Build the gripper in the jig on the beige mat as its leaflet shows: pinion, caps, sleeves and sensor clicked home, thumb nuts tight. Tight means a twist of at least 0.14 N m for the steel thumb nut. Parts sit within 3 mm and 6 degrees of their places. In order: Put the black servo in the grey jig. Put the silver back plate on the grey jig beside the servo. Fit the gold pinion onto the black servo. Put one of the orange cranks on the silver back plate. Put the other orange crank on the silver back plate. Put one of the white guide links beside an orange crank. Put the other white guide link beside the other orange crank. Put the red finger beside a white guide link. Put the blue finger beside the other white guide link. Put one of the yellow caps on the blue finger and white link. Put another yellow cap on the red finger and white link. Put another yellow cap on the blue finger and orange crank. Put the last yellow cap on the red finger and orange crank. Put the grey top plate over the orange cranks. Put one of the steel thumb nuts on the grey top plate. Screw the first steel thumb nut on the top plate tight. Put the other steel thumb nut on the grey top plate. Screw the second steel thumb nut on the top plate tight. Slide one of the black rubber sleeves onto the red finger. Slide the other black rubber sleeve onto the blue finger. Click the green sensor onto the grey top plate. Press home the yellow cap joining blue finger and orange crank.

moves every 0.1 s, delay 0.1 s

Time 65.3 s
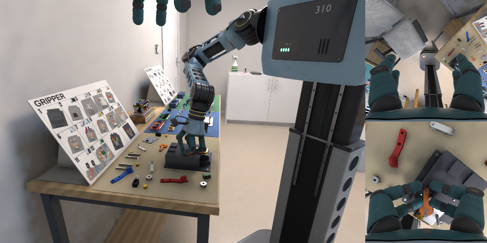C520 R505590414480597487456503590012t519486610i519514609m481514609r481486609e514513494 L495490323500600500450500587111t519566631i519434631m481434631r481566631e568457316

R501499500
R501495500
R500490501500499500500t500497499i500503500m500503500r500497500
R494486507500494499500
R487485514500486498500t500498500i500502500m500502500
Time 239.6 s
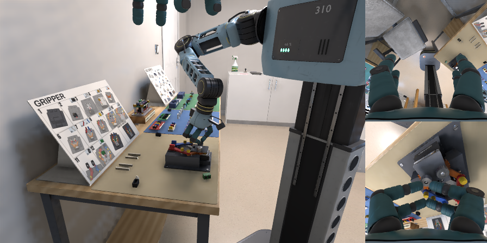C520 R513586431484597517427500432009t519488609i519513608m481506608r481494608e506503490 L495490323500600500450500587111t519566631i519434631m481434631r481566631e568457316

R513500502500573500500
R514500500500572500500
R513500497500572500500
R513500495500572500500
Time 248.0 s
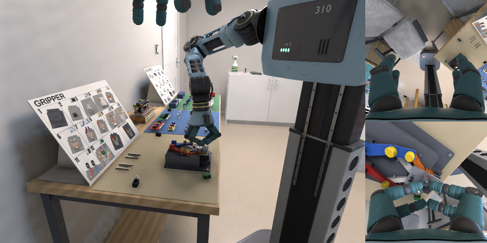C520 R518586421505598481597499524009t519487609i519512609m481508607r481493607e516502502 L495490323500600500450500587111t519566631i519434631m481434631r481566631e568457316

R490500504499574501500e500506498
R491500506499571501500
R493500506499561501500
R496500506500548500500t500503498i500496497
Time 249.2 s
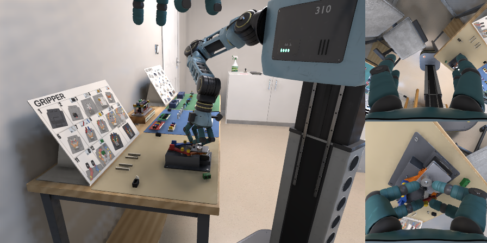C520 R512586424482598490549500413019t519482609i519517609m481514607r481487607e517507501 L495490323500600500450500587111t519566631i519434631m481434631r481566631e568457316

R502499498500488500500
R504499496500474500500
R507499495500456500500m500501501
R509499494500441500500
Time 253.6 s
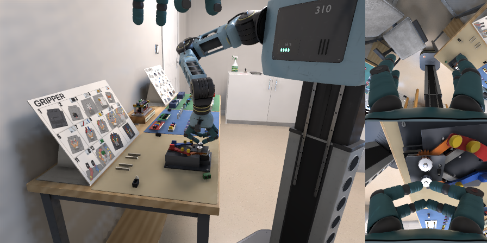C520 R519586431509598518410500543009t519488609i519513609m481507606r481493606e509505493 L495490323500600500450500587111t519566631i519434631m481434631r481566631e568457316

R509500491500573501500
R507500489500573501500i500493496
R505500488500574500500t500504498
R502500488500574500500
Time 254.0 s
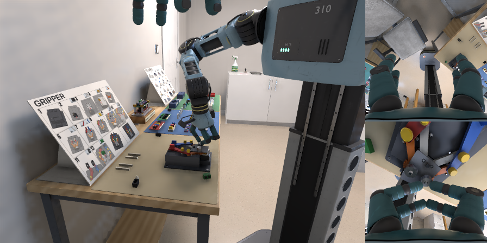C520 R522586428519598506474500597009t519488609i519513609m481507606r481493606e512504497 L495490323500600500450500587111t519566631i519434631m481434631r481566631e568457316

R499500488499573500500
R497500488500573500500
R494500490500573500500e506494509
R493500491500574500500
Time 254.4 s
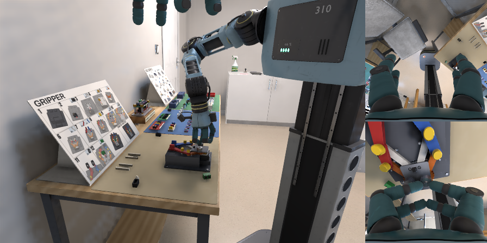C520 R521586423517598489557500582009t519488609i519513609m481507606r481493606e515503500 L495490323500600500450500587111t519566631i519434631m481434631r481566631e568457316

R491500494499574501500
R490500496499573501500
R489500499499573500500
R489500501500573500500
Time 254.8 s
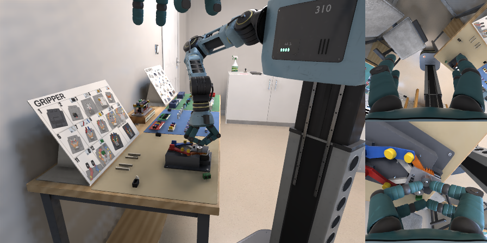C520 R517586421502598480599500510009t519487609i519513609m481507606r481493606e517503503 L495490323500600500450500587111t519566631i519434631m481434631r481566631e568457316

R490500504500574500500
R491500506500572501500
R493500506499562501500m500500499r500500499e499510495
R496500506499548501500t500503498i500495497m500500499r500500499
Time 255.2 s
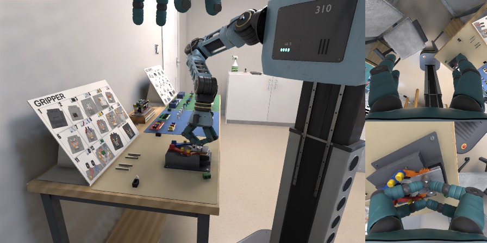C520 R513586423486598486573500432009t519487609i519513609m481507606r481493606e517506502 L495490323500600500450500587111t519566631i519434631m481434631r481566631e568457316

R498499504500529500500t500501499i500498499m500499500r500501500
R500499502500514500500t500499500i500501500m500501500r500499500
Rt500496500i500504500m500503501r500497501
Rt500495500i500505500m500505500r500495500
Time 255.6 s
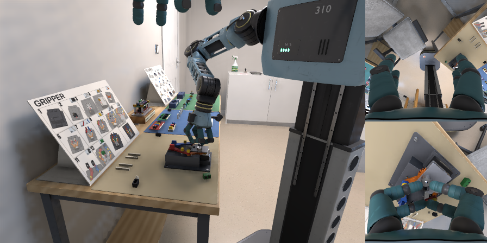C520 R512586424482598491546500411010t519487609i519513609m481507606r481493606e517507501 L495490323500600500450500587111t519566631i519434631m481434631r481566631e568457316

Rt500497500i500504500m500507501r500493501
Rm500507502r500493502
R501499499
R501499499500498500500m500504502r500497502
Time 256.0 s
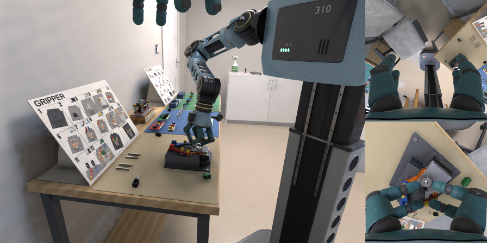C520 R512586424482598491546500411018t519483609i519517609m481513607r481486607e517507501 L495490323500600500450500587111t519566631i519434631m481434631r481566631e568457316

R502499498500488500500
R504499496500475500500r500499501
R506499494500456500500
R509499493500441501500
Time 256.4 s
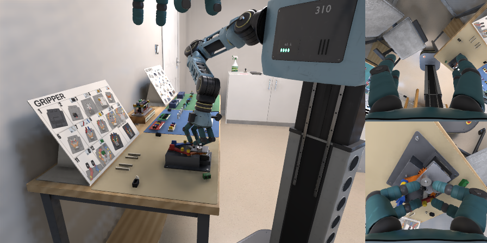C520 R513586423484598488560500420018t519483609i519518609m481517608r481484609e517506502 L495490323500600500450500587111t519566631i519434631m481434631r481566631e568457316

R511499494500431501500
R513499496500428500500
R513499498500427500500
R513499500500427500500
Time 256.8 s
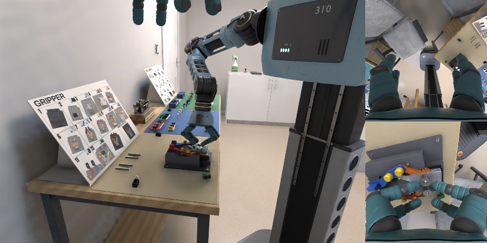C520 R516586421497598480599500487018t519483609i519518609m481517609r481483609e517503503 L495490323500600500450500587111t519566631i519434631m481434631r481566631e568457316

R513499503500426500500e492497493
R512500506500426500500
R510499508500426500500
R508500510501427500500
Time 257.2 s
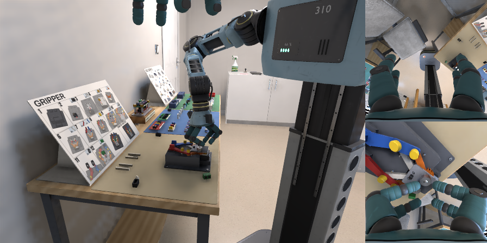C520 R520586422512598484581500558018t519483609i519518609m481517609r481483609e515502501 L495490323500600500450500587111t519566631i519434631m481434631r481566631e568457316

R507499511501427500500
R504499511501426500500
R501499511500426500500
R498500512500426500500
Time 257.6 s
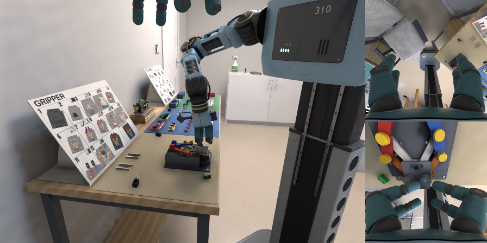C520 R522586427520598501498500600018t519483609i519518609m481517609r481483609e512504497 L495490323500600500450500587111t519566631i519434631m481434631r481566631e568457316

R496500511501427500500e490502486
R494499510501427500500
R492499507501427500500
R490499505501427500500
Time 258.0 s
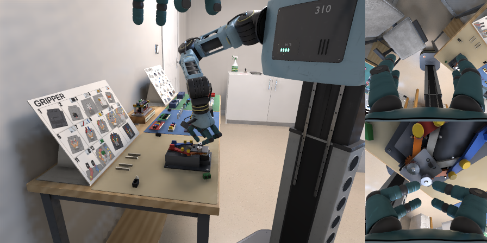C520 R520586431513598516422500563018t519483609i519518609m481517609r481483609e509505493 L495490323500600500450500587111t519566631i519434631m481434631r481566631e568457316

R489499503501427500500
R489499501501427500500
R489499498500427500500
R490500495500427500500
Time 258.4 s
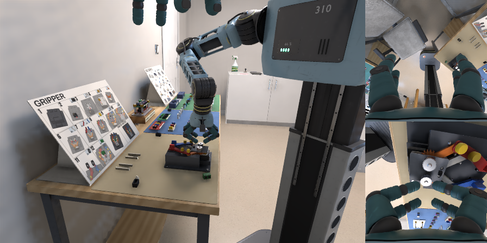C520 R516586432496598520402500482018t519483609i519518609m481517609r481483609e508504491 L495490323500600500450500587111t519566631i519434631m481434631r481566631e568457316

R491499493500427500500e497490501
R493500491501429500500t500505500i500495499m500496500r500505500e497490502
R495500491501439500500
R498501493500452500500t500505500i500495500m500496500r500505500
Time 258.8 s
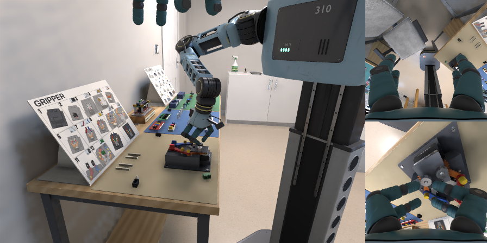C520 R512586429483598511449500414014t519485609i519516609m481516609r481485609e507501492 L495490323500600500450500587111t519566631i519434631m481434631r481566631e568457316

R499500495500471500500t500501500i500499500m500500501r500501500
R500500498t500502498i500496498m500496498r500504498
Rt500505496i500492494m500492495r500507494
R501500500500501500500t500507494i500490492m500490492r500510492
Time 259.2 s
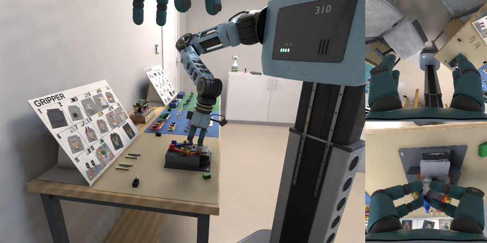C520 R511586428480598504480500402009t519488609i519513609m481512608r481489608e507500493 L495490323500600500450500587111t519566631i519434631m481434631r481566631e568457316

R502500502500512500500t500507495m500493495r500507495
R503500504500526501500t500508495i500489493m500495498
R505500507500545501500m500497499r500503499
R507500508500560500500t500507496i500490494r500502500
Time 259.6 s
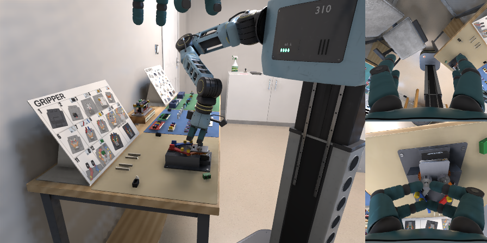C520 R512586429481598508464500407009t519488609i519513609m481507605r481495604e507501492 L495490323500600500450500587111t519566631i519434631m481434631r481566631e568457316

R509500508500569500500i500491494m500498499
R511500507500572500500t500506497i500491495m500499500r500501500
R513500505500573501500t500505497i500492495
R514500503500573500500i500493496m500501500r500500501
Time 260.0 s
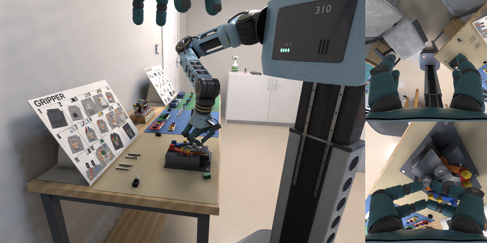C520 R515586431492598519408500460009t519488609i519513609m481507606r481494605e508504491 L495490323500600500450500587111t519566631i519434631m481434631r481566631e568457316

R514500500500574500500t500504497m500501500r500499500
R513500498500574500500t500504498i500494497r500499501e503500504
R512500495500574500500t500503498m500501501
R511500493500573500500
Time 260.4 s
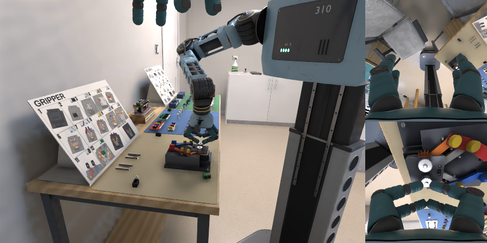C520 R519586431509598518410500544009t519488609i519513609m481508606r481493606e509505493 L495490323500600500450500587111t519566631i519434631m481434631r481566631e568457316

R509500491500573500500
R507500489500573500500i500495497
R505500488500573500500
R502500488500573500500
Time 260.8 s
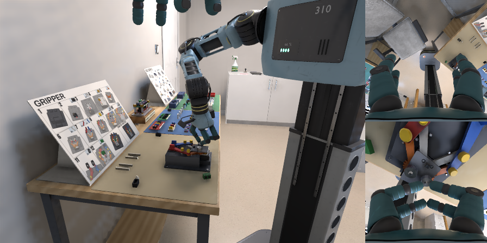C520 R522587428520598505475500597009t519488609i519513609m481509607r481493607e512504497 L495490323500600500450500587111t519566631i519434631m481434631r481566631e568457316

R499500488500573500500
R497500489500574500500
R495500490500574501500
R493500491499574501500
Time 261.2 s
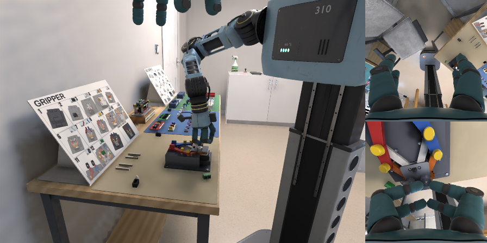C520 R521587423517598489558499582009t519488609i519513609m481509607r481493607e515503501 L495490323500600500450500587111t519566631i519434631m481434631r481566631e568457316

R491500494499573501500e505497506
R490500496499573500500
R489500499499573500500t500504498i500494496m500499499
R489500501500574500500
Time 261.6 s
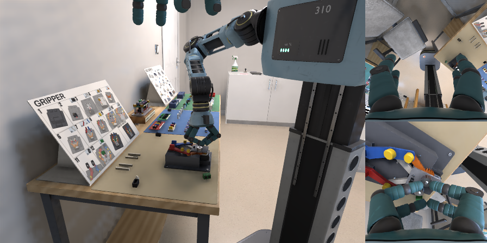C520 R517587421502598480600500509009t519488609i519513609m481509607r481493607e517503503 L495490323500600500450500587111t519566631i519434631m481434631r481566631e568457316

R490500504500574501500
R491500506500572501500
R494500506499561501500
R496499505499548501500t500503498i500496497
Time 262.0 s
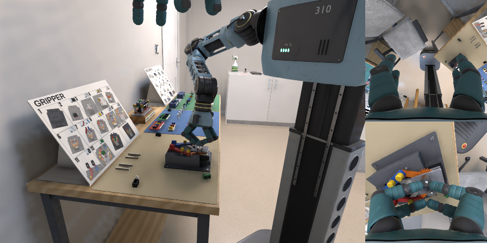C520 R513587422488598485579500439009t519488609i519513609m481508606r481493607e517505502 L495490323500600500450500587111t519566631i519434631m481434631r481566631e568457316

R498499503500529501500t500501499i500499499
Rt500499500i500501500m500501500r500499500
R501499500500504500500t500496500i500503500m500503500r500497500
Rt500495500i500506500m500505500r500495500
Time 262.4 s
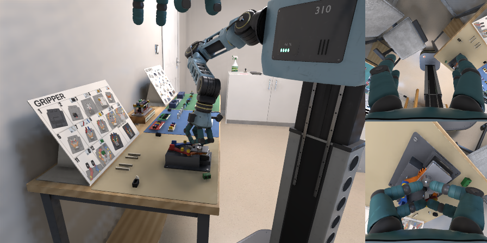C520 R512587424482598491546500411009t519488609i519513609m481508606r481493607e518508501 L495490323500600500450500587111t519566631i519434631m481434631r481566631e568457316

Ri500504500m500506501r500493501
R501499500i500502500m500506502r500493502
hold
R501499499500498500500m500503502
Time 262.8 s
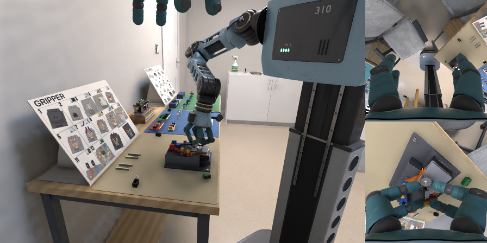C520 R512587424482598491545500411019t519483609i519517609m481514607r481487607e518508501 L495490323500600500450500587111t519566631i519434631m481434631r481566631e568457316

R502499498500488501500r500498501
R504499496500475501500
R506499495501456500500e497489502
R509499494501441500500
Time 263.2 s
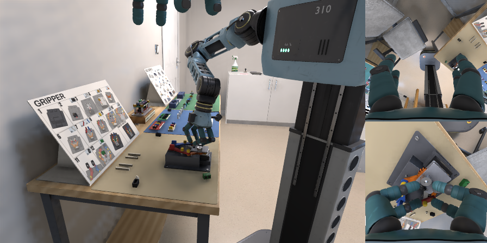C520 R512586423483598489555500417019t519483609i519517609m481517609r481484609e518507502 L495490323500600500450500587111t519566631i519434631m481434631r481566631e568457316

R510499494500431500500
R512500495500428500500
R513499498500427500500
R514499500500427500500
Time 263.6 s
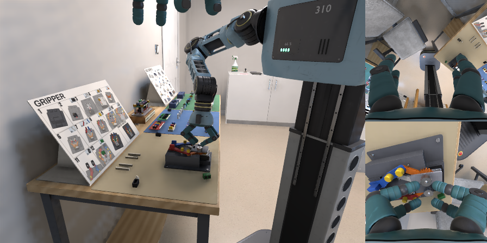C520 R515586421495598481597500475019t519483609i519517609m481517609r481483609e517503503 L495490323500600500450500587111t519566631i519434631m481434631r481566631e568457316

R513499503500426500500
R512499505500426500500
R511500508501426499500
R509500510501427499500e489503487
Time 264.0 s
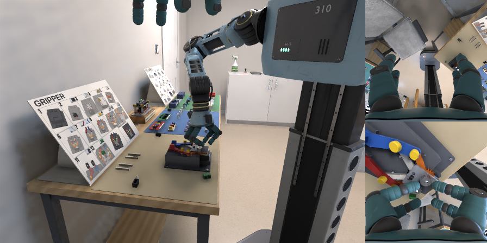C520 R520586422511598483582501558019t519483609i519517609m481517609r481483609e516503502 L495490323500600500450500587111t519566631i519434631m481434631r481566631e568457316

R507500511501427500500
R504499512500427500500
R501499512500426500500
R498499512501426500500
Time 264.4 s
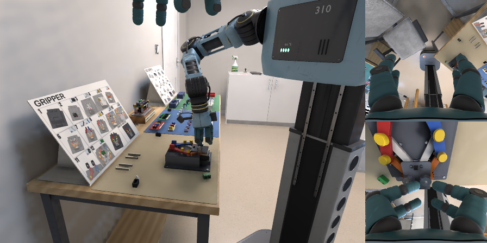C520 R522586427520598500499500600019t519483609i519517609m481517609r481483609e512504497 L495490323500600500450500587111t519566631i519434631m481434631r481566631e568457316

R496499510501427500500
R494499509501427500500
R492499507501427500500
R490499506501427500500e492498490
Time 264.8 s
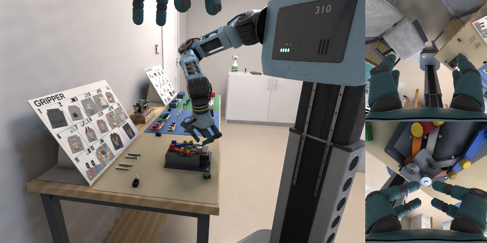C520 R520586431513598516423500564019t519483609i519517609m481517609r481483609e509505493 L495490323500600500450500587111t519566631i519434631m481434631r481566631e568457316

R489499503501427500500e492496491
R489500501501427500500
R489500498501427500500
R490500496501427500500
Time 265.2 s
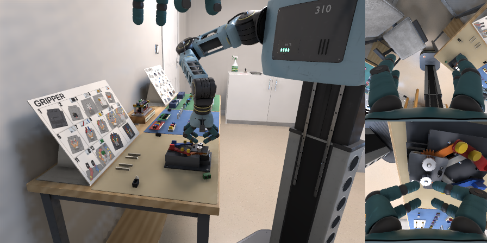C520 R516586432498598520400500494019t519483609i519517609m481517609r481483609e508504491 L495490323500600500450500587111t519566631i519434631m481434631r481566631e568457316

R491499493500427500500
R493499491500429500500t500505500i500495500m500495500r500505500
R495500491501439500500
R498500493501452500500t500505500i500495500m500495500r500505500
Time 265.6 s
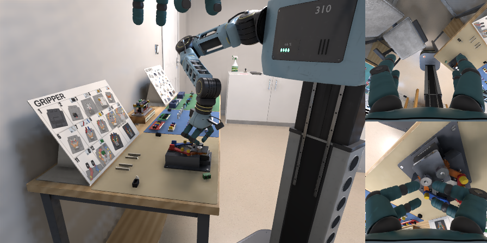C520 R512586429483598510448500415015t519485609i519516609m481515609r481485609e508502492 L495490323500600500450500587111t519566631i519434631m481434631r481566631e568457316

R499501495501471500500t500505500i500495500m500495500r500505500
R501500498500486500500t500501500i500495500m500495500r500505500
R501500499i500500499m500495500r500505500
R501501500t500500499i500500499m500495500r500505500
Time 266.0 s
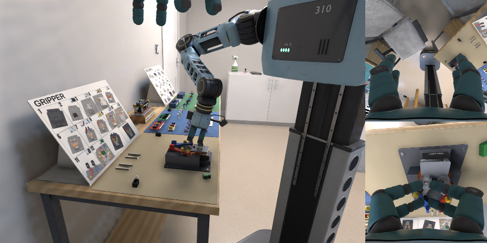C520 R511586428480598505480500402009t519487610i519513610m481509609r481491609e508501493 L495490323500600500450500587111t519566631i519434631m481434631r481566631e568457316

Rt500501499i500498499m500499500r500501500
R501500501500503500500t500507495i500489493m500493494r500507494
R502500502500512500500t500512491i500482486m500486486r500514486
R502500504500524500500t500516486i500477478m500482480r500518480
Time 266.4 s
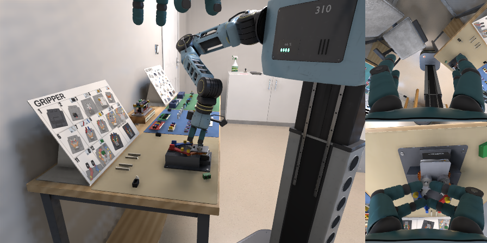C520 R511587428480598504479500402009t519487609i519513609m481507609r481493609e508501493 L495490323500600500450500587111t519566631i519434631m481434631r481566631e568457316

R504500506500542501500m500483482r500517482
R506500508500556501500m500484484r500516484
R509500508500565501500e497506493
R511500507500568500500
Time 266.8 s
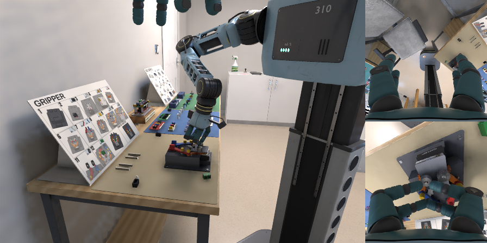C520 R512587430483598512442500418009t519487609i519513609m481505606r481495606e508503492 L495490323500600500450500587111t519566631i519434631m481434631r481566631e568457316

R512500505500568500500
R513500503500568500500
R513500500500568500500
R513500498500569500500
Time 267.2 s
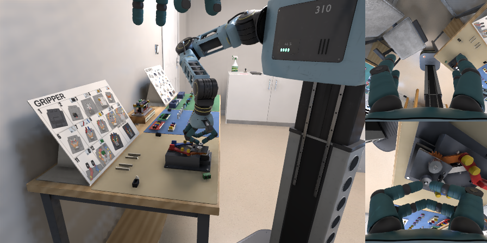C520 R516587432497598520401500485009t519488609i519513609m481505606r481495606e508505491 L495490323500600500450500587111t519566631i519434631m481434631r481566631e568457316

R512500496500569500500
R511500494500569501500
R510500492500568501500
R508501490500568501500
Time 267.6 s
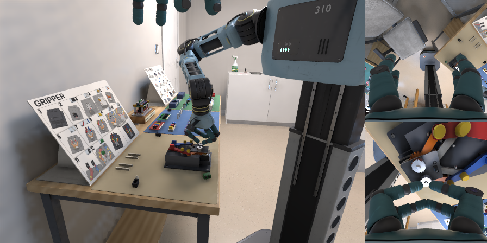C520 R520587431513598516421500561009t519488609i519513609m481505606r481495606e510506493 L495490323500600500450500587111t519566631i519434631m481434631r481566631e568457316

R506500489499568500500
R503500488499569500500e506494510
R501500488499569500500
R499500488500569500500
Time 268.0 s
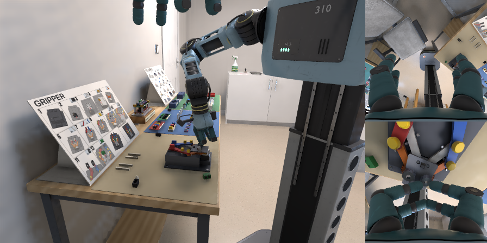C520 R522587426520598500499500600009t519488609i519513609m481505606r481495606e513504498 L495490323500600500450500587111t519566631i519434631m481434631r481566631e568457316

R497500489500569500500
R495500490499569500500
R493500492499568500500
R491500494499568500500
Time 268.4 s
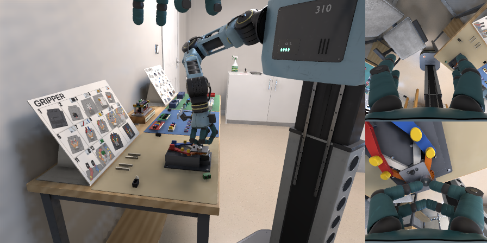C520 R521587423515598488565500576009t519488609i519513609m481505606r481495606e515503500 L495490323500600500450500587111t519566631i519434631m481434631r481566631e568457316

R490500496499569500500
R490500498499567501500
R491500500500558501500
R493500501500545500500
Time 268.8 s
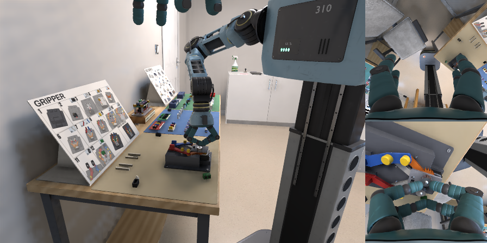C520 R517587421501598480600500507009t519487609i519513609m481505606r481495606e517503503 L495490323500600500450500587111t519566631i519434631m481434631r481566631e568457316

R496500501500528500500
hold
R500500499500505501500
hold
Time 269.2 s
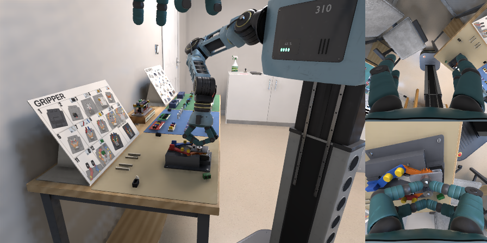C520 R515587421493598481594500467009t519488609i519512609m481505606r481495606e518504503 L495490323500600500450500587111t519566631i519434631m481434631r481566631e568457316

hold
hold
hold
R500500500500508500500e497499498
R499500501500515500500
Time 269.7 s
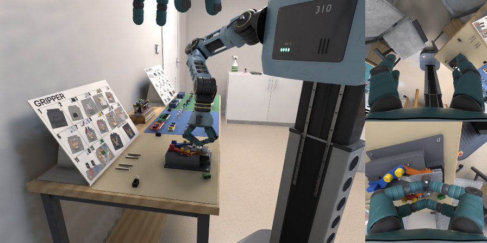C520 R515587421493598481594501466009t519488609i519512609m481505606r481495606e517504503 L495490323500600500450500587111t519566631i519434631m481434631r481566631e568457316

R499500501500515500500
hold
hold
hold
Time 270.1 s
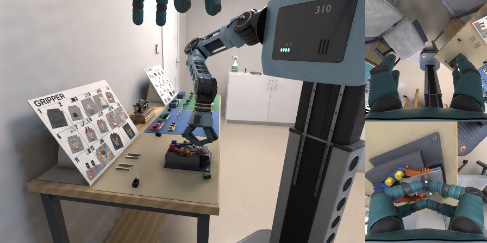C520 R514587422490598483589500454009t519488609i519512609m481505606r481495606e517504502 L495490323500600500450500587111t519566631i519434631m481434631r481566631e568457316

hold
Rt500509494i500487491m500491493r500509493
R501499500t500500501i500500501m500500501r500501500
Rt500498500i500502500m500502500r500498500
Rt500495500i500505500m500504499r500496499
Rt500494500i500506500m500508500r500492500
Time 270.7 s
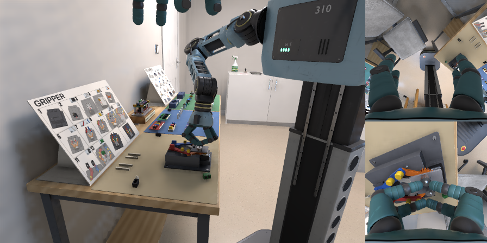C520 R514587422490598483588500453009t519487610i519513610m481507608r481494607e517504502 L495490323500600500450500587111t519566631i519434631m481434631r481566631e568457316

Rt500497500i500503500m500508501r500492501
Rm500507502r500493502
hold
R501494500r500497501
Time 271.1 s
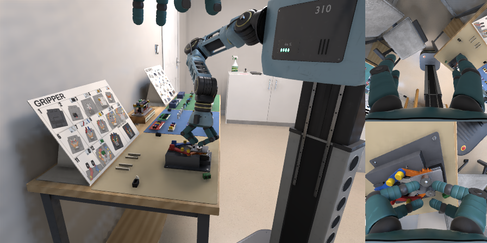C520 R514587422490598483588500452019t519482610i519517610m481515608r481485608e517504502 L495490323500600500450500587111t519566631i519434631m481434631r481566631e568457316

R500489502t500495500i500505500m500507501r500493501
R492487511500499500500t500494500i500507500m500508501r500492501
R482490523501498499500i500506499
R470494538503496499500
